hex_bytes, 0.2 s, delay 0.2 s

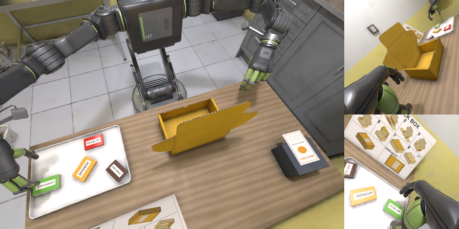R -419 503 68, 0 100 0, 31 0 -95, 68, tips 15 5 124, 24 88 125, 7 88 125, -10 40 66, -21 39 60. L 293 487 395, -14 95 -29, 40 32 86, 57, tips 15 -11 124, 24 -83 125, 7 -83 125, -10 -40 66, -21 -39 59. Base. Camera 1447, 1 89 46, 100 -1 0

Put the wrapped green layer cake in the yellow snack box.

81A7F37E37FC7F88004BC8008008008008008008008008008008008008008008007FB81B7ED8048147FF69B80080080080080080080080080080080080080080080084477E801
